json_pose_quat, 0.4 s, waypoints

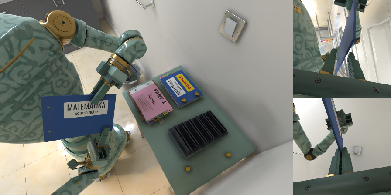R 372 28 232, 5 77 63, 84 -38 39, 2. L 337 76 352, -22 -90 -39, 84 -37 39, 26. Base. Camera 637 -45 750, -32 42 -85, 87 49 -8
{"right": {"position": [0.372, 0.028, 0.232], "rotation": [0.421, -0.226, -0.365, -0.799], "gripper": 0.002}, "left": {"position": [0.337, 0.076, 0.352], "rotation": [0.428, 0.751, 0.361, -0.350], "gripper": 0.026}, "base": [0.000, 0.000, 0.000]}

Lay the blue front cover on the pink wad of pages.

{"right": {"position": [0.374, 0.035, 0.227], "rotation": [0.396, -0.230, -0.380, -0.803], "gripper": 0.000}, "left": {"position": [0.357, 0.132, 0.369], "rotation": [0.413, 0.752, 0.383, -0.343]}}
